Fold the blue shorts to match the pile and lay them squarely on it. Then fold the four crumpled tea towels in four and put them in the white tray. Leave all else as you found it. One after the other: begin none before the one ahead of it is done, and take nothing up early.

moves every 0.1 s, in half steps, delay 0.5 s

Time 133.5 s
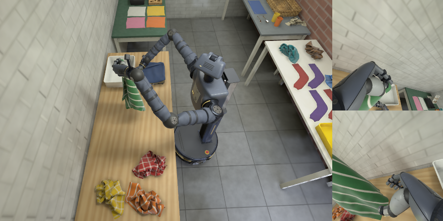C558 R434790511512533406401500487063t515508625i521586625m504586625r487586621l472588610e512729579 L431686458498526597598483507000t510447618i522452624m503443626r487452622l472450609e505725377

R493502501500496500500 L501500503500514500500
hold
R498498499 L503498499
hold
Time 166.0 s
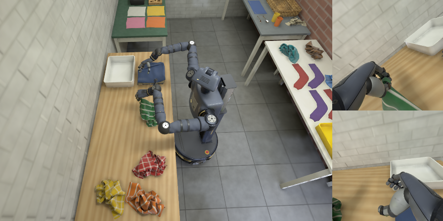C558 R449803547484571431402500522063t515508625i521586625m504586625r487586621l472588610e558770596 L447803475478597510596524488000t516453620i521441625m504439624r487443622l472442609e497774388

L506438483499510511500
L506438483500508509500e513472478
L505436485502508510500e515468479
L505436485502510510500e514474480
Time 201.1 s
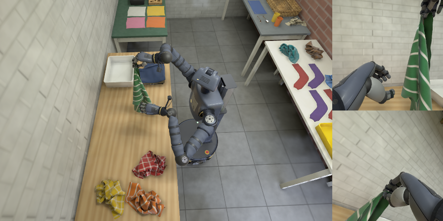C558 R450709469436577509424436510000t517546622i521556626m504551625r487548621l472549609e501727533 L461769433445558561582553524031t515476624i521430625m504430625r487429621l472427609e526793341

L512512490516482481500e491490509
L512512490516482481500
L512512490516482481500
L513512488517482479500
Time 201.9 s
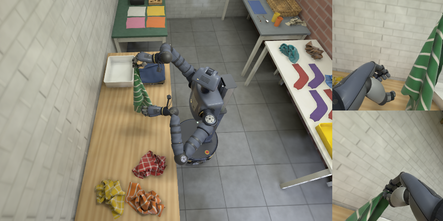C558 R450709469436577509424436510000t517546622i521556626m504551625r487548621l472549609e500727533 L465773429445557561583530547041t515481624i521425625m504425625r487424621l472423609e523793342

L509510491512486484500
L507508495510490489500
L504504496505494494500
hold
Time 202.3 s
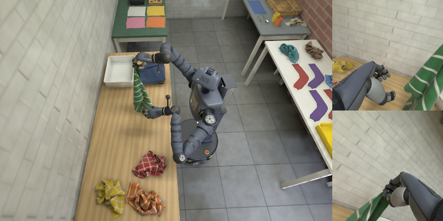C558 R450709469436577509424436510000t517546622i521556626m504551625r487548621l472549609e500727533 L467775427445557561579514559041t515481624i521425625m504425625r487424621l472423609e521793345

L500498500
hold
hold
hold
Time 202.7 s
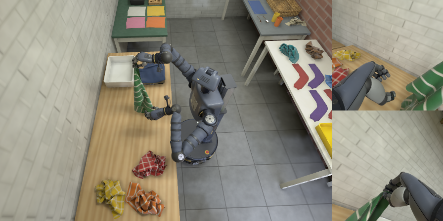C558 R450709469436577509424436510000t517546622i521556626m504551625r487548621l472549609e500727533 L469777426444557561574501567041t515481624i521425625m504425625r487424621l472423609e520793346

hold
hold
hold
hold
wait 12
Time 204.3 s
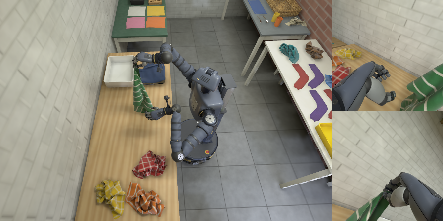C558 R450709469436577509424436510000t517546622i521556626m504551625r487548621l472549609e500727533 L469777426444557560574500568041t515481624i521425625m504425625r487424621l472423609e519793346

hold
hold
hold
hold
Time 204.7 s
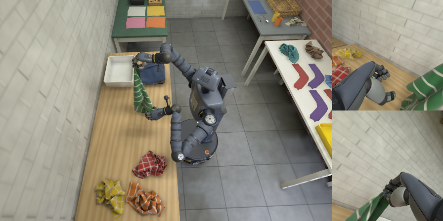C558 R450709469436577509424436510000t517546622i521556626m504551625r487548621l472549609e500727533 L469777426444557560574500568041t515481624i521425625m504425625r487424621l472423609e519793346

hold
hold
hold
hold
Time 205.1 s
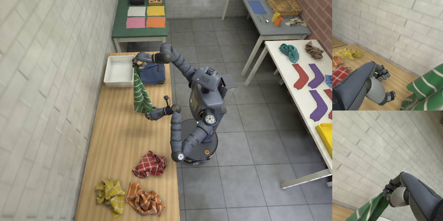C558 R450709469436577509424436510000t517546622i521556626m504551625r487548621l472549609e500727533 L469777426444557560574500568041t515481624i521425625m504425625r487424621l472423609e519793346

hold
hold
hold
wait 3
R498510499498502499500 L499506493t500503500i500497500m500497500r500497500l500497500
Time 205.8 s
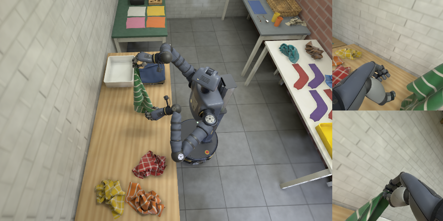C558 R450709469436577509424436510000t517546622i521556626m504551625r487548621l472549609e500727533 L469777426444557560574500568041t515481624i521425625m504425625r487424621l472423609e519793346

R496520498496502498500e504500504 L498512486498498499500
R493532496495504497500e507498508 L497518474498494499500m500498500
R492538494494508499500e503500504 L495522469499492497500
R491542491492508498500e498500499 L495526466499492497500
R489544490491508496500e502498496 L494528468498492499500
R487542489491508496500e505494494 L493528470498492499500e526508479
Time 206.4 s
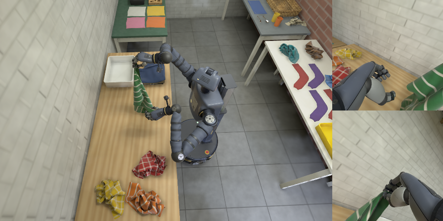C558 R450711469437577508424436512000t517546622i521556626m504551625r487548621l472549609e501727534 L469778425444557560574500568044t515482624i521424625m504423625r487423621l472421609e521794345

R487540487493508496500e505492489 L494528472499492497500
R486538484493510496500e497496483 L494528472497490496500
R485538481490510497500e490504479 L492530476496490498500
R482538478488510496500e491502478 L489530481498490499500
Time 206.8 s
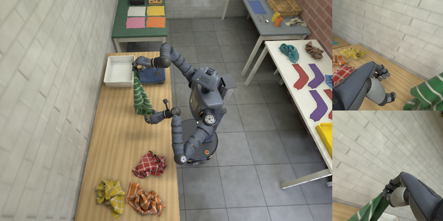C558 R447720467439579507423439520000t517546622i521556626m504551625r487548621l472549609e501727534 L467784417442559556569500572047t515484624i521422625m504422626r487422621l472420609e526797341

R481536479488510496500e497496474 L488532487498490499500
R481532475487510498500e495498470 L489532490498490499500
R482528473487512500500 L490530493498490499500
R479528470488512501500 L489528495500490500500
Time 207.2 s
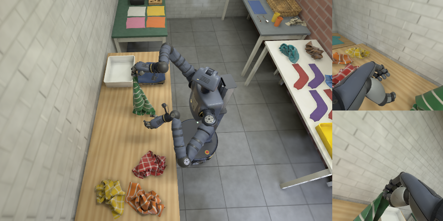C558 R444729463441581506424442529000t517546622i521556626m504551625r487548621l472549609e501727531 L466790411439561551564500577047t515484624i521422625m504422626r487422621l472420609e530799338

R478526469488510501500 L487530494501492498500
R478524467488510501500 L488528496500492500500
R482520464488510501500 L490526497500492500500
R482518464488510501500 L490524497500492500500
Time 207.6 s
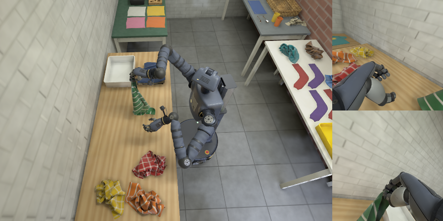C558 R441736459443582504425446538000t517546622i521556626m504551625r487548621l472549609e499727525 L464796409436562546559501581047t515484624i521422625m504422626r487422621l472420609e531802338

R480514463488510501500 L488524496500492500500
R478514462489510499500 L489524499500492500500
R478512462491508500500 L489522499500492500500
R484508470493506501500e501506462 L491516500500494500500
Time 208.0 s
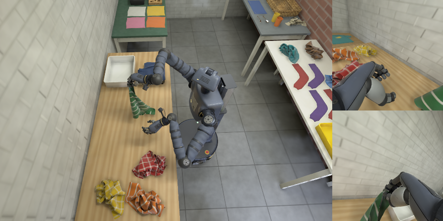C558 R436741452443582501429450549000t517546622i521556626m504551625r487548621l472549609e496729516 L461802408434562542554500584047t515484624i521422625m504422626r487422621l472420609e531805340

R490504479493504501500 L493512501500496500500
R496500489
hold
hold
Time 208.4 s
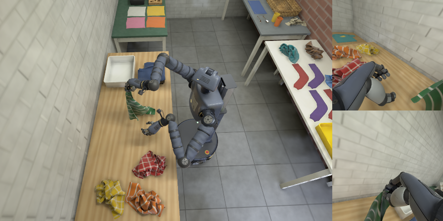C558 R432744444443582499433454558000t517546622i521556626m504551625r487548621l472549609e494732506 L458807407431562538549500587047t515484624i521422625m504422626r487422621l472420609e530808341

hold
hold
hold
hold
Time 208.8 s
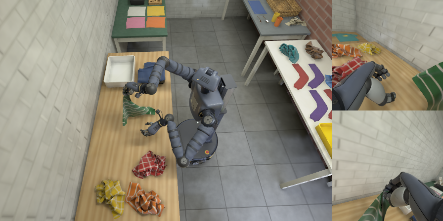C558 R430745439443582497434456561000t517546622i521556626m504551625r487548621l472549609e494733502 L457809407430562537547500588047t515484624i521422625m504422626r487422621l472420609e529809342

hold
R500500500
hold
hold
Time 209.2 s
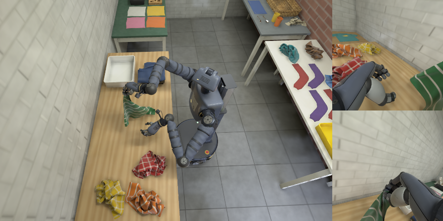C558 R430745439443582497434456561000t517546622i521556626m504551625r487548621l472549609e494733502 L457809407430562537547500588047t515484624i521422625m504422626r487422621l472420609e529809342

hold
hold
hold
hold
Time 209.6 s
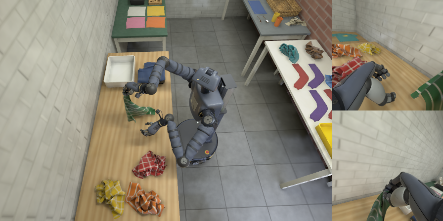C558 R430745439443582497434456561000t517546622i521556626m504551625r487548621l472549609e494733502 L457809407430562537547500588047t515484624i521422625m504422626r487422621l472420609e529809342

hold
hold
hold
hold
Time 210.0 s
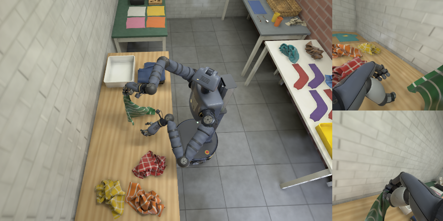C558 R430745439443582497434456561000t517546622i521556626m504551625r487548621l472549609e494733502 L457809407430562537547500588047t515484624i521422625m504422626r487422621l472420609e529809342

hold
hold
hold
hold
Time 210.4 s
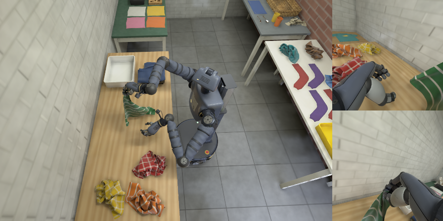C558 R430745439443582497434456561000t517546622i521556626m504551625r487548621l472549609e494733502 L457809407430562537547500588047t515484624i521422625m504422626r487422621l472420609e529809342

hold
hold
hold
hold
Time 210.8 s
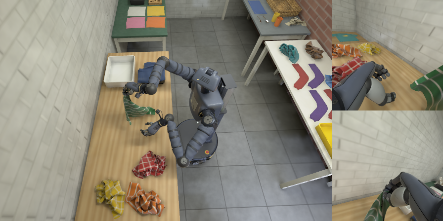C558 R430745439443582497434456561000t517546622i521556626m504551625r487548621l472549609e494733502 L457809407430562537547500588047t515484624i521422625m504422626r487422621l472420609e529809342

hold
hold
hold
hold
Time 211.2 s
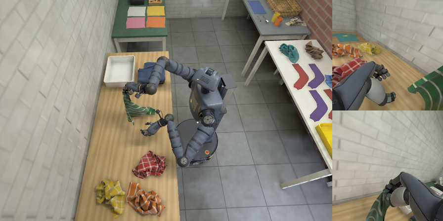C558 R430745439443582497434456561000t517546622i521556626m504551625r487548621l472549609e494733502 L457809407430562537547500588047t515484624i521422625m504422626r487422621l472420609e529809342

hold
L491504500500504500500
L481506502502510501500
L471510504503516504500e518498487
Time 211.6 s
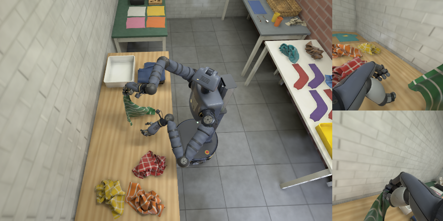C558 R430745439443582497434456561000t517546622i521556626m504551625r487548621l472549609e494733502 L457809407430562537547500588047t515484624i521422625m504422626r487422621l472420609e529809342

L463512506503522504500
L459512511503524504500
R500500500500502500500 L458512513503524504500
L459510515503526504500
